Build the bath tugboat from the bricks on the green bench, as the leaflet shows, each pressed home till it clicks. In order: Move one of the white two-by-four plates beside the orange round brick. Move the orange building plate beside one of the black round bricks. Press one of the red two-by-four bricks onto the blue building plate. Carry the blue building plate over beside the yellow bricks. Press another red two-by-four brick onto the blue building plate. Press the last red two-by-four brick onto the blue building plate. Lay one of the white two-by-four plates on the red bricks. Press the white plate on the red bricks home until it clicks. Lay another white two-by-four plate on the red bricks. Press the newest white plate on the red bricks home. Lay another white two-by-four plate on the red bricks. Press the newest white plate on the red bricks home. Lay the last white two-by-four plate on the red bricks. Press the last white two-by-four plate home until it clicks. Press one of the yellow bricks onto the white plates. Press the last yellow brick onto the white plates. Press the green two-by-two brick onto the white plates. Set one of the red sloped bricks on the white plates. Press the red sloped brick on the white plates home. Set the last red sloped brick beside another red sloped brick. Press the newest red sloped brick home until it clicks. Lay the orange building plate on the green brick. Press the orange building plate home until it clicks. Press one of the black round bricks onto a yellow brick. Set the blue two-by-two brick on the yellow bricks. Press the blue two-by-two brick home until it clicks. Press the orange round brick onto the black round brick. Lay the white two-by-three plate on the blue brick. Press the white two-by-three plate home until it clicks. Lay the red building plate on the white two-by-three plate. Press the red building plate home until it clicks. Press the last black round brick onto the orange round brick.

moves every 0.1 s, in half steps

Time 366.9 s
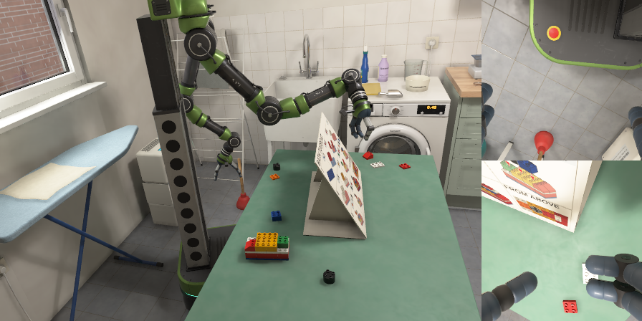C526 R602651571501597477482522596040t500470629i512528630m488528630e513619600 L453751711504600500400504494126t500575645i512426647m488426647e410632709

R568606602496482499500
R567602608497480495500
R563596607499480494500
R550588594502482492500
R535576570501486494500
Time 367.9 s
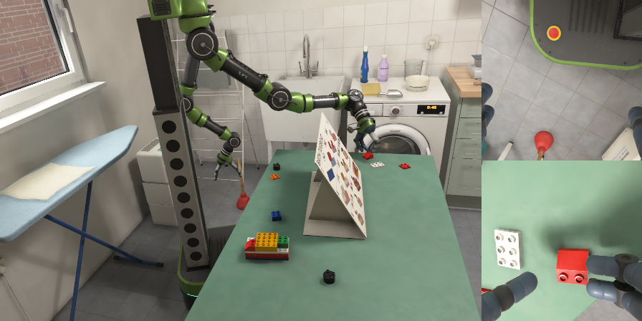C526 R617677596508597477468524592040t500470629i512528630m488528630e523609612 L453751711504600500400504494126t500575645i512426647m488426647e410632709

hold
hold
R498500508500504498500
R497504514500506498500
R496512516
R498518508
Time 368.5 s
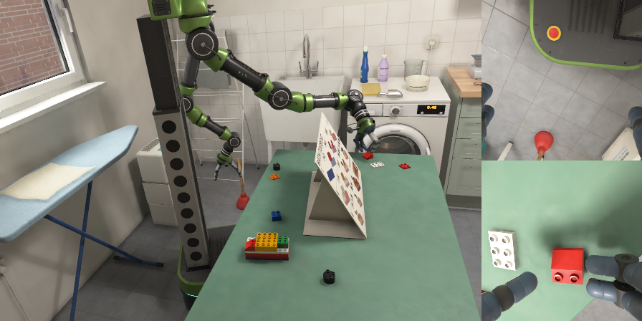C526 R617678598508597477470524592040t500470629i512528630m488528630e524608613 L453751711504600500400504494126t500575645i512426647m488426647e410632709

R498520501500502500500
R498518500
R498512500
hold
hold
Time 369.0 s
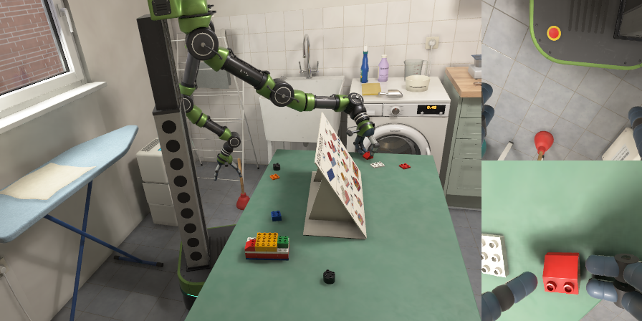C526 R617682598507597477471524593040t500470629i512528630m488528630e526605614 L453751711504600500400504494126t500575645i512426647m488426647e410632709

hold
R496498499
hold
Rt500508500i500492500m500492500
Rt500512500i500488500m500488500
Rt500512500i500488500m500488500
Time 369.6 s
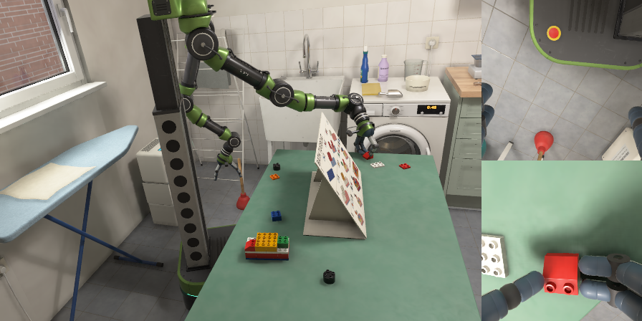C526 R617682598507597477471524593025t500478630i512521630m488521630e526606613 L453751711504600500400504494126t500575645i512426647m488426647e410632709

Rt500511500i500488500m500489500
Rt500500499i500501499m500501499
Rt500502497i500500498m500500498
R499500498t500503496i500500497m500499497
R498492500t500506497i500496498m500495498
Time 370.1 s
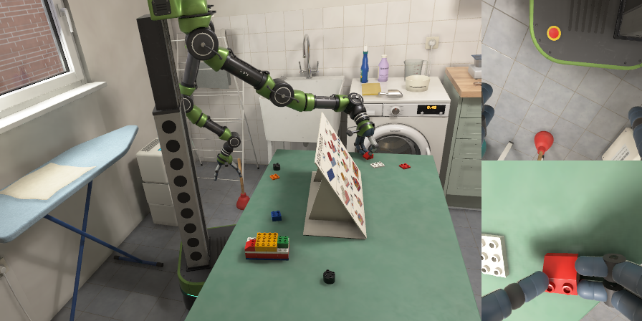C526 R617682598507597477471524593022t500480629i512520630m488520630e526606613 L453751711504600500400504494126t500575645i512426647m488426647e410632709

R498474491500500502500
R498450475499502504500
R496426446498504508500
R496412415499506512500
R490406393500506516500
